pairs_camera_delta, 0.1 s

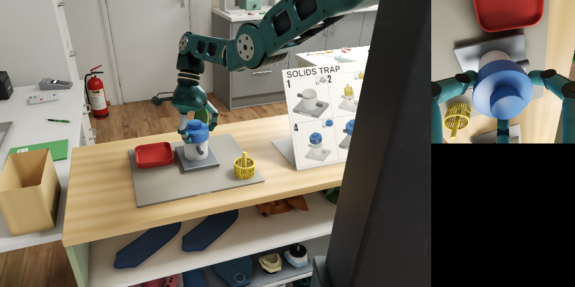R -62 -42 1011, 10 74 67, 38 -65 66, 76, tips 0 -47 152, 40 23 152, -39 23 152. Camera 1442, -2 -87 -50

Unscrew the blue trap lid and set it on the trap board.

position x=+0 y=-2 z=+0 rotation rx=+0.0 ry=-22.0 rz=-13.1 grip=-15 thumb thumb_x=+0 thumb_y=+23 thumb_z=-5 index index_x=-28 index_y=-16 index_z=-9 middle middle_x=+27 middle_y=-16 middle_z=-9
